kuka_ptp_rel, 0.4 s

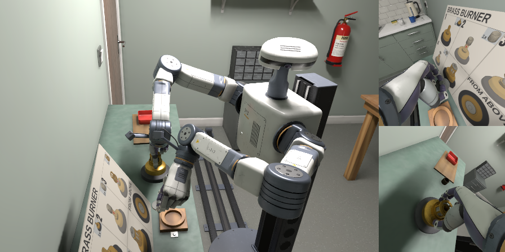R joints 111 12 -115 95 -73 106 -5, 480 -100 68, 0 0 -100, -18 -98 0, 53, tips 15 13 124, 24 80 125, 7 81 126, -10 40 65, -22 39 59. L joints 110 44 -103 121 63 -104 155, 541 218 138, 42 -12 -90, -27 -96 0, 3, tips 18 -33 106, 18 -58 108, 6 -45 63, -10 -43 56, -22 -42 51. Torso joints 617. Base. Camera 687 856 772, -29 -82 -49, -95 31 5

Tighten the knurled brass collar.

R: PTP_REL {A1 6.16, A2 6.12, A3 -2.92, A4 18.99, A5 -22.38, A6 -14.04, A7 -31.38}
R: GRIP(52.6)
L: PTP_REL {A1 0.04, A2 -0.10, A3 0.03, A4 -0.11, A5 0.07, A6 -0.03, A7 -0.06}
L: GRIP(0.0)
